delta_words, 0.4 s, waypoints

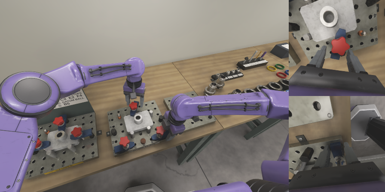R 105 573 257, -17 98 -5, 30 0 -95, 42. L -48 525 402, -2 99 -11, -99 0 17, 60. Base. Camera 588, 0 76 65, 100 0 0

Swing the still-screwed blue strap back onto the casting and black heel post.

R right 0 cw 1 L right 2 down 12 away 8 tipnear 3 cw 2 tipleft 1 B500500500
